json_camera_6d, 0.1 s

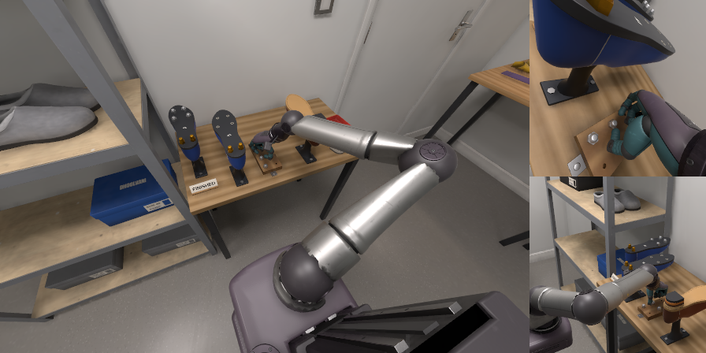R -13 -85 809, 0 60 80, -82 -46 35, 15, tips 17 26 106, 17 68 108, 6 43 74, -10 40 66, -21 39 60. Base. Camera 626, 0 -61 -79
{"arm": {"position": [-0.013, -0.085, 0.809], "rotation": [-0.575, 0.652, -0.493, -0.818, -0.457, 0.350], "gripper": 0.015, "thumb": [0.017, 0.026, 0.106], "index": [0.017, 0.068, 0.108], "middle": [0.006, 0.043, 0.074], "ring": [-0.010, 0.040, 0.066], "little": [-0.021, 0.039, 0.060]}, "base": [0.000, 0.000, 0.000]}

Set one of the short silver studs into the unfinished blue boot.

{"arm": {"position": [-0.013, -0.075, 0.821], "rotation": [-0.565, 0.657, -0.499, -0.825, -0.449, 0.344], "gripper": 0.015, "thumb": [0.017, 0.026, 0.106], "index": [0.017, 0.069, 0.107], "middle": [0.006, 0.043, 0.073], "ring": [-0.010, 0.040, 0.066], "little": [-0.021, 0.039, 0.060]}, "base": [0.000, 0.000, 0.000]}
